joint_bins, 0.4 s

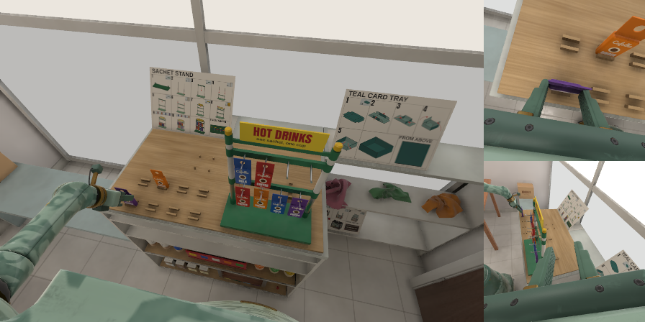R joints 43 73 -20 86 -75 92 69, 460 -383 585, 38 84 -40, 90 -22 39, 31. L joints -2 38 1 68 66 -49 -10, 403 522 85, 52 -1 -85, 0 -100 0, 47. Torso joints 600. Base. Head 12 50. Camera 89 16 773, 63 13 -77, 21 -98 0

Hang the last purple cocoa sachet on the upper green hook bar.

128 128 128 127 128 128 128 73 119 137 128 167 120 92 176 96 128 128 128 128 128 128
